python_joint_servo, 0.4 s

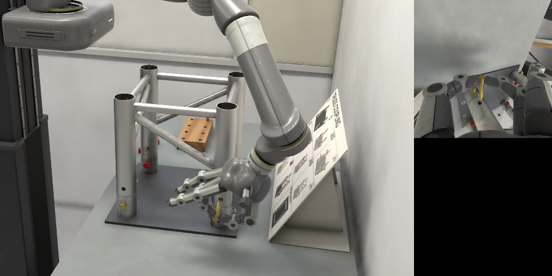R joints 4 89 -44 62 15 89 108, 514 -268 90, -50 10 -86, -87 -3 50, 7, tips 0 -18 158, 30 105 172, 0 12 161, -30 95 176. Torso joints 980. Base. Camera 629 -1359 775, -12 91 -41, 99 15 4
arm.servo_j([0.068, 1.553, -0.759, 1.084, 0.258, 1.551, 1.892])
arm.gripper.move(0.007)
arm.move_thumb(0.000, -0.018, 0.158)
arm.move_index(0.030, 0.105, 0.172)
arm.move_middle(0.000, 0.012, 0.161)
arm.move_ring(-0.030, 0.095, 0.176)
torso.move(0.980)
base.move(0.000, 0.000, 0.000)

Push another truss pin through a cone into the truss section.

arm.servo_j([0.010, 1.543, -0.783, 1.129, 0.275, 1.511, 1.952])
arm.gripper.move(0.000)
arm.move_thumb(0.000, -0.004, 0.149)
arm.move_index(0.030, 0.108, 0.170)
arm.move_middle(0.000, -0.010, 0.146)
